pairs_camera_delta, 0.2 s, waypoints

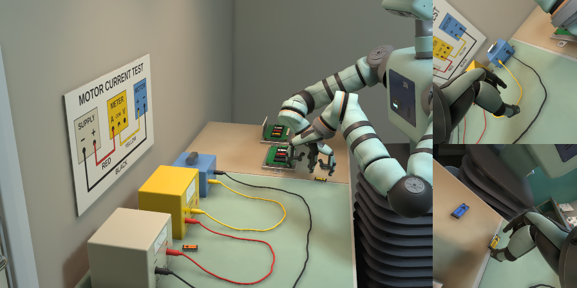R 323 84 1471, 0 93 36, 92 14 -36, 29, tips 12 10 104, 13 68 105, 5 36 62. L 229 59 1293, 0 94 35, 97 9 -24, 30, tips 13 -10 105, 13 -68 105, 5 -37 63. Base. Camera 638, 0 -93 -36

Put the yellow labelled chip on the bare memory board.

R: position x=+2 y=+19 z=+7 rotation rx=+0.0 ry=+0.8 rz=+0.3 grip=-5 thumb thumb_x=+0 thumb_y=+5 thumb_z=+0 index index_x=+0 index_y=-5 index_z=+0 middle middle_x=+0 middle_y=+0 middle_z=+0 | L: position x=+0 y=+0 z=+1 rotation rx=-0.1 ry=+0.0 rz=+0.0 grip=+1 thumb thumb_x=+0 thumb_y=+0 thumb_z=+0 index index_x=+0 index_y=+0 index_z=+0 middle middle_x=+0 middle_y=+0 middle_z=+0 | base forward=+0 left=+0 turn_left=+0.0
